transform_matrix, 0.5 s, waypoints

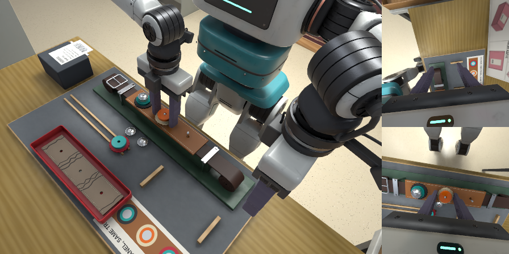R 400 2 87, 0 0 -100, 2 100 0, 52. L 469 309 202, 0 0 -100, 100 -3 0, 74. Base. Camera 703 304 602, -50 -35 -79, -65 76 7
right matrix: -1.000 0.022 0.000 0.400 0.022 1.000 -0.003 0.002 0.000 -0.003 -1.000 0.087; gripper: 0.052
left matrix: 0.032 0.999 0.001 0.469 0.999 -0.032 -0.005 0.309 -0.005 0.001 -1.000 0.202; gripper: 0.074
base: 0.000 0.000 0.000

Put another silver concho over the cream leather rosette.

right matrix: -1.000 0.021 0.000 0.400 0.021 1.000 -0.003 0.002 0.000 -0.003 -1.000 0.097; gripper: 0.065
left matrix: 0.033 0.999 0.003 0.469 0.999 -0.033 0.000 0.309 0.000 0.003 -1.000 0.202
